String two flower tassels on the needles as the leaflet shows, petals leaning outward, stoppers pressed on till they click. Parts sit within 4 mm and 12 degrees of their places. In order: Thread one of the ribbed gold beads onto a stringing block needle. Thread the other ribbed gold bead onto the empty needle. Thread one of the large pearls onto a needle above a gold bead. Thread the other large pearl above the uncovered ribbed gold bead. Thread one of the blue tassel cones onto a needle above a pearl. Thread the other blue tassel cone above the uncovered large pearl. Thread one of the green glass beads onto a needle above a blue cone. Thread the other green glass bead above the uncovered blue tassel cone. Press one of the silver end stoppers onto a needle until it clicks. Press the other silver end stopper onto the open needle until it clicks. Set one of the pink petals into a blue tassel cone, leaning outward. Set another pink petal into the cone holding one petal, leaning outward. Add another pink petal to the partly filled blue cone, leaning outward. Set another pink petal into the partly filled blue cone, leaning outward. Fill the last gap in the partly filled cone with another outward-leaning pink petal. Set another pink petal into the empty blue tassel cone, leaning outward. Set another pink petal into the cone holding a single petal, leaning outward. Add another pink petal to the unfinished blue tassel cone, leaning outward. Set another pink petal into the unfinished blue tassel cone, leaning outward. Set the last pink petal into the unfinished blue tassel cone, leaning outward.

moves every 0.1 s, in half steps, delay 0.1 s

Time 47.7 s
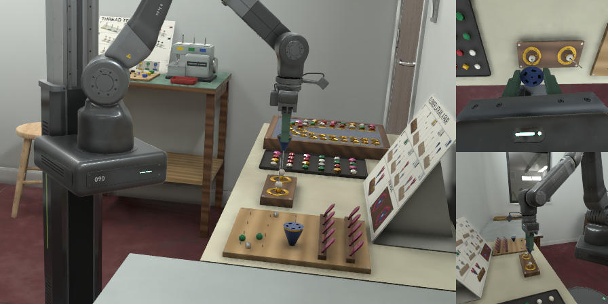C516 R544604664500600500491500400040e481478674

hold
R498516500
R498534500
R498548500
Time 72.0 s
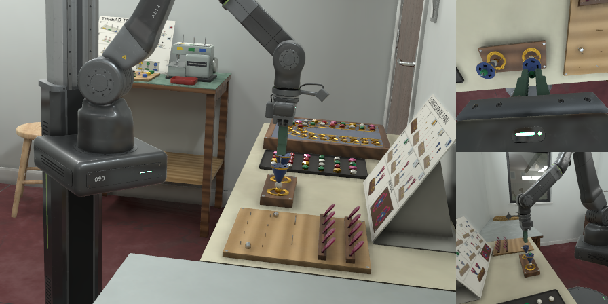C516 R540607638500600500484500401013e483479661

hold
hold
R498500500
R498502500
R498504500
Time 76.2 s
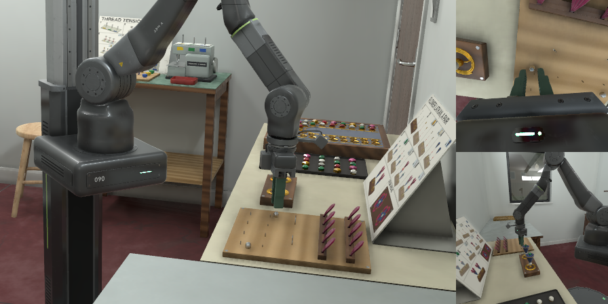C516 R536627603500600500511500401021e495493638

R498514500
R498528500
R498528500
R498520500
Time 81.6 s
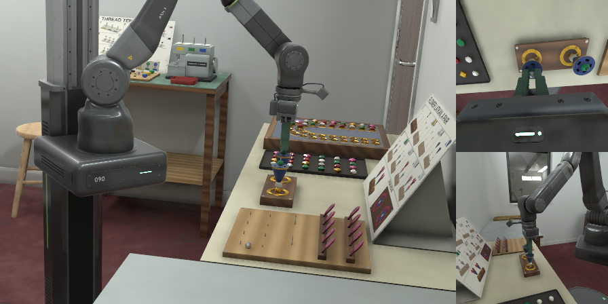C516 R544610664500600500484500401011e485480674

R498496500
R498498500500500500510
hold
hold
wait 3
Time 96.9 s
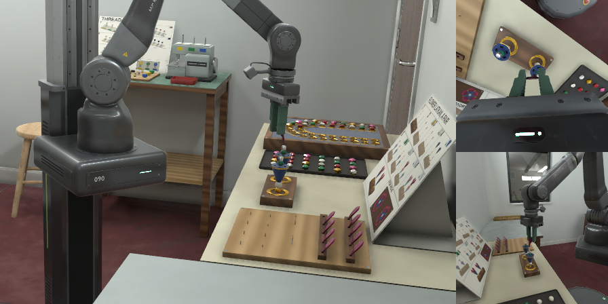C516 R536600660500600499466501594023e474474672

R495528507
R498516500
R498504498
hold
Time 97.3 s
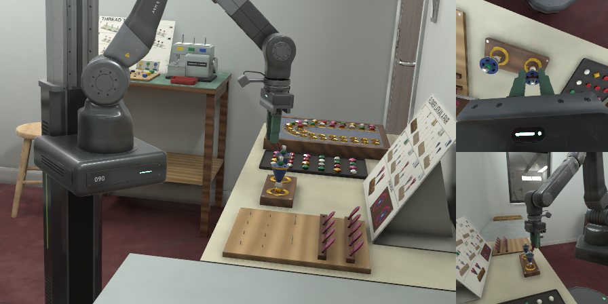C516 R535605662500600500475500597023e477475673

hold
hold
R498502498
R500506496
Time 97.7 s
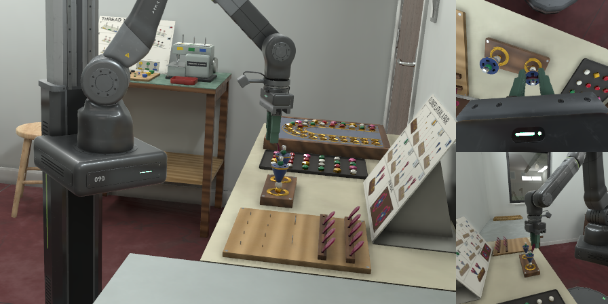C516 R535605662500600500475500597023e477475673

R500508498
R498508500
R498510500
R498510498
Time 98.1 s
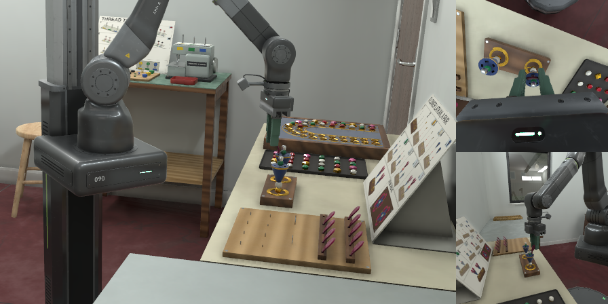C516 R535607661500600500475500597023e478476673

R498510498
R498510500
R498510502
R498506500
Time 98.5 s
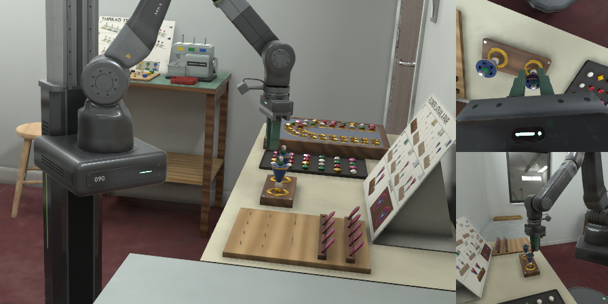C516 R535610662500600500475500597023e480477673

hold
R498500500
R498500500
hold
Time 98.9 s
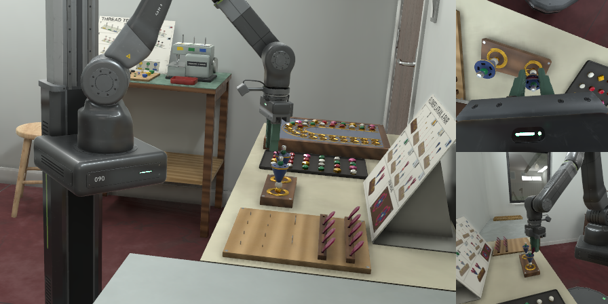C516 R536610662500600500475500597023e481478673

R498500498500500500510
hold
R498498500
R498498500
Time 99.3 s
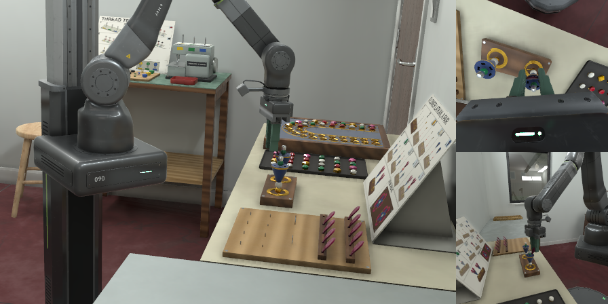C516 R535610661500600500475500597032e481478673

hold
hold
R498482500
R500462496500496500500
R508452477500476500500
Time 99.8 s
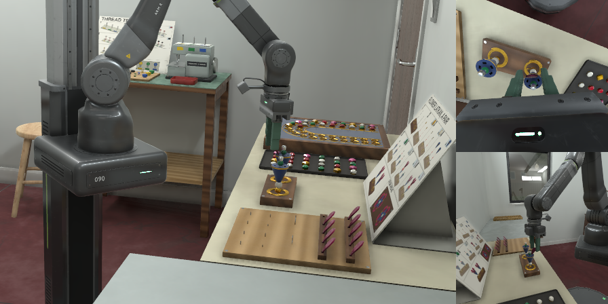C516 R536606661500600500474500597033e478476673

R518456452500452500500
R528478429500428500500
R532500415500410500500
R536514408500404500500
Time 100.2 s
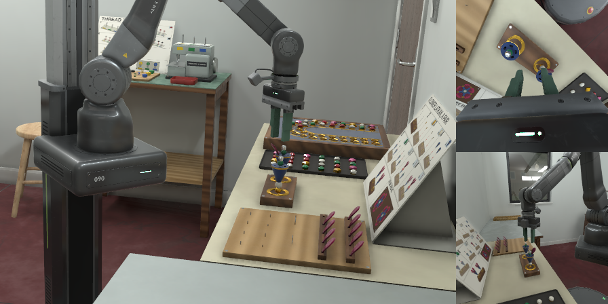C516 R541601647500600500430500571033e479477666

R534518409500404500500
R534520409500402500500
R536520408498402498500
R536518408498402498500
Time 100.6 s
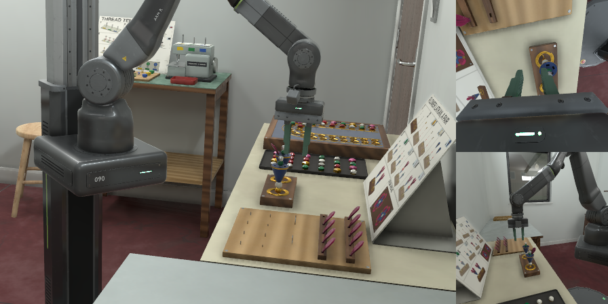C516 R549605629500600501401500514033e486481658

R534518411500402500500
R534518411500402500500
R534520411498402498500
R534520411498402498500
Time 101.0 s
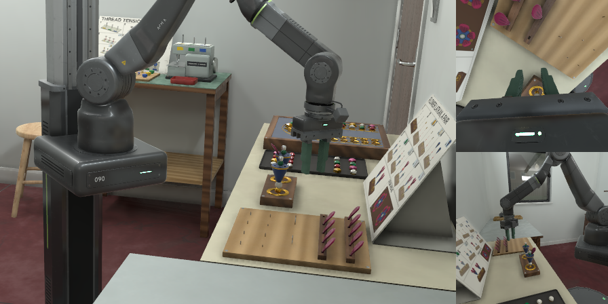C516 R558610607500600500423500436033e497492644

R534522413500404500500
R529530423500416500500
R522536436498432498500
R512534461498458498500
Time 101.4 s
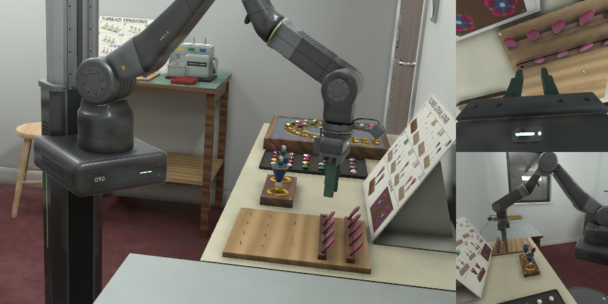C516 R564616591500600501471500404033e503501636

R505526486500482500500
R500514498500494500500
hold
hold
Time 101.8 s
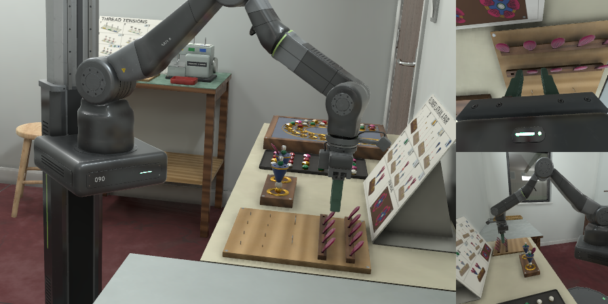C516 R566621588500600500485500401033e506507632

hold
R496514500
R496528500
R498528500
R498518500
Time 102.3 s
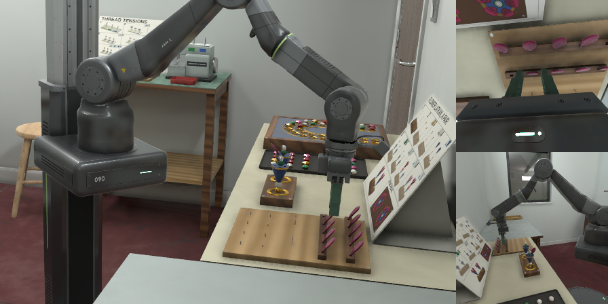C516 R566624588500600500485500401033e507509632

R496510500
hold
R498498500
R498498500500500498485
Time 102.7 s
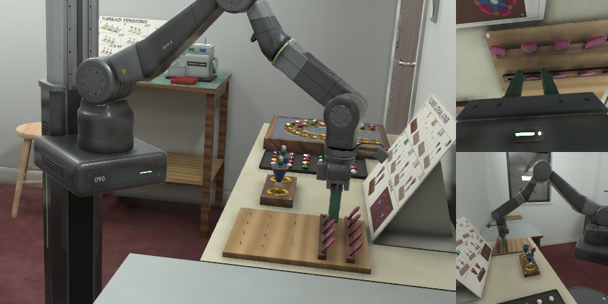C516 R565627587500600500485500401033e508510631

hold
hold
hold
hold
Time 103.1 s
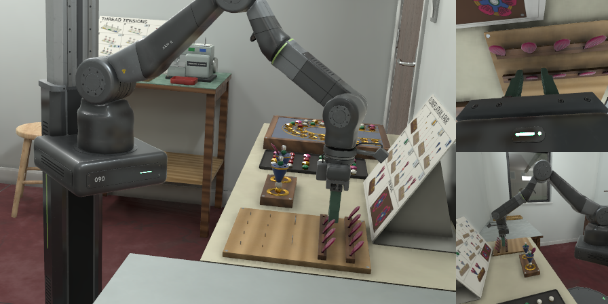C516 R565627587500600500485500401023e508510631

hold
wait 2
R498480500
R497462506500504500500
R489442529500518500500
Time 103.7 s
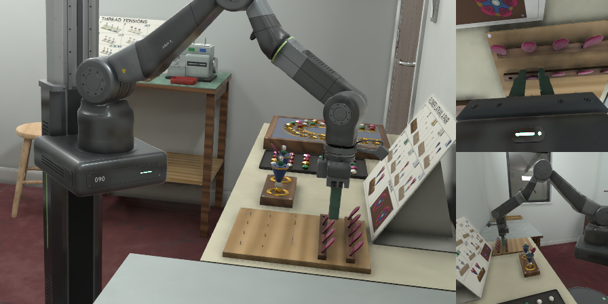C516 R565623588500600500483500401023e507508632

R479430556500536500500
R469434583500552500500
R463450600500564502500
R462460606500568502500
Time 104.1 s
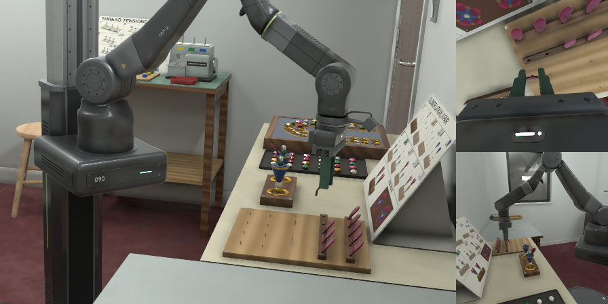C516 R560610605500600499448500414023e498494644

R462462608502570500500
R462462608502570500500
R462462608502570500500
R462464608500570500500
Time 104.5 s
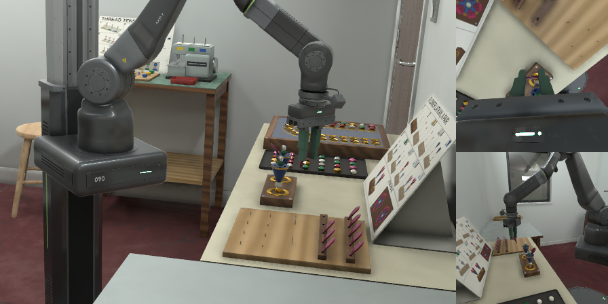C516 R553603625500600500415500447023e491485654

R462464606500570500500
R463472602502566500500
R466484591502560500500
R476512564502542500500
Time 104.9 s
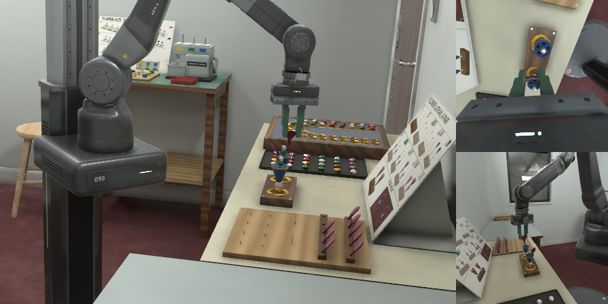C516 R545597648500600499400500495023e479477666

R487536535502524500500
R495540512
R498528502500504500500
R498514500
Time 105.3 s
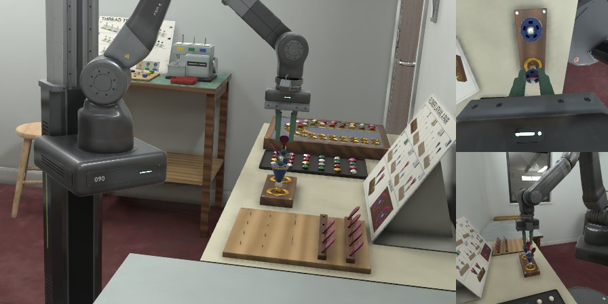C516 R543604655500600500401500512023e481478670

hold
hold
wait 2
R498502500
R500506500
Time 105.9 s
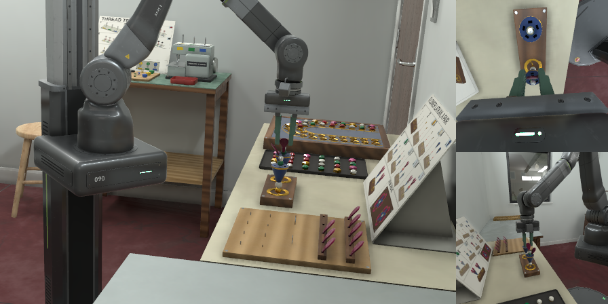C516 R543605656500600500401500512023e481478670

R500510500
R498510498
R496510498
R498510500
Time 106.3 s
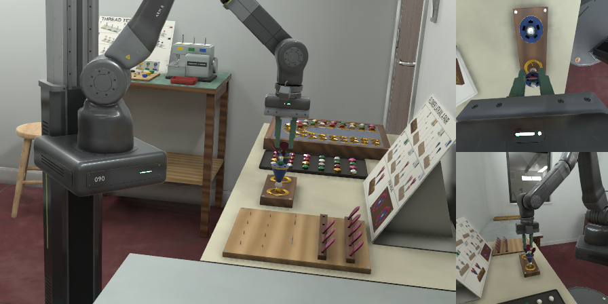C516 R543607655500600500401500512023e483479670

R498510500
R496510500
R496508500
hold
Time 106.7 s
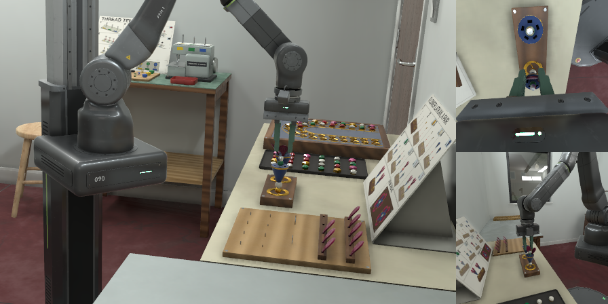C516 R542610656500600500401500512023e485480670

R498500500
hold
hold
R498498500500500500510
hold
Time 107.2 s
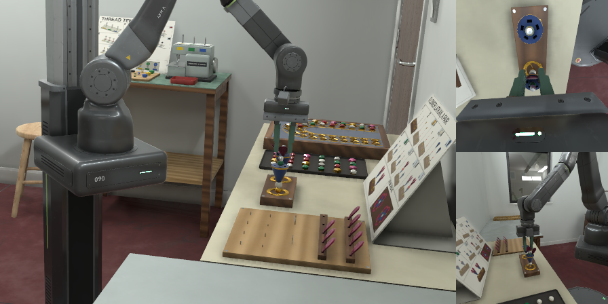C516 R542610656500600500401500512023e485480670

hold
hold
hold
hold
hold
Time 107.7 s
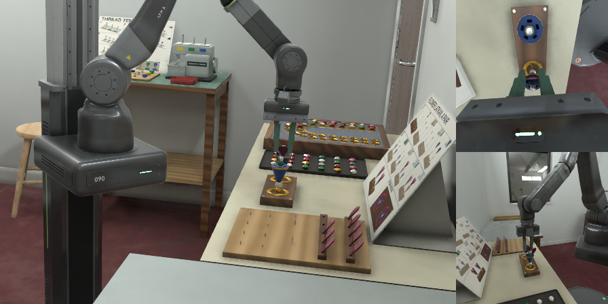C516 R542610656500600500401500512033e485480670

hold
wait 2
R498482500
R499462494500496500500
R505452471500484500500
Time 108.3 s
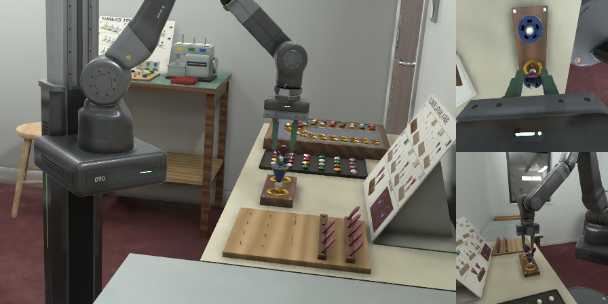C516 R542607656500600500401500511033e484479670

R513456445500470500500
R520480414500454500500
R526506391500442500500
R529520381500436500500
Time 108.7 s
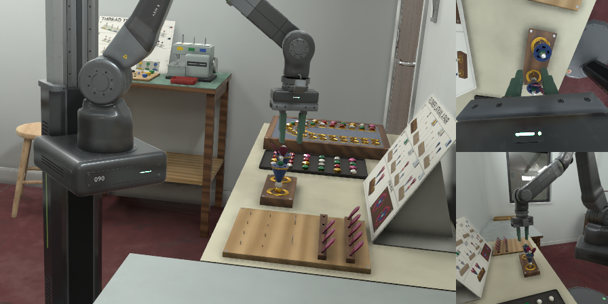C516 R546601641500600500401500484033e482478665

R529522381500436500500
R529522383500436500500
R529522383498434500500
R529524383498434498500
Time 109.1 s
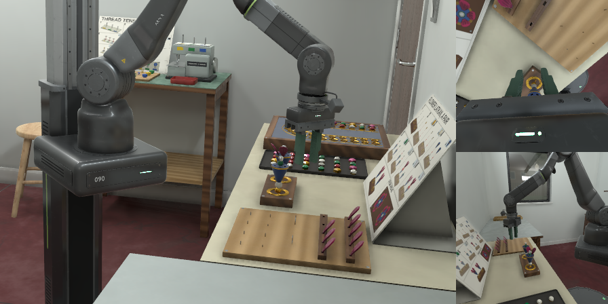C516 R553606615500600501421500439033e491486651

R528524385500436498500
R528524385500436498500
R526526387498438500500
R521532404498446500500
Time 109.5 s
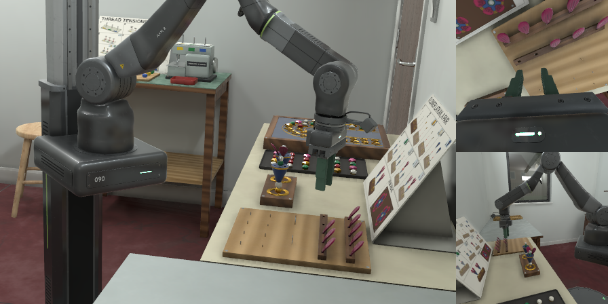C516 R561613586500600501464501407033e501501633

R517536426498458498500
R510534459498476498500
R503526486
R500512498500498498500
